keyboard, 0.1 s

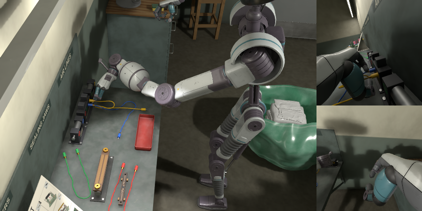R 89 1133 1991, -17 90 -41, -92 0 39, 11, tips 24 36 134, 26 81 135, 9 54 93. L -287 1389 1521, -41 85 -33, 4 37 93, 13, tips 24 -34 133, 26 -82 135, 9 -54 92. Base. Camera 1464, 4 68 73, 100 -5 0

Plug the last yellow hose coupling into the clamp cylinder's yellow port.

L> d9 r5 w1 i1 e5
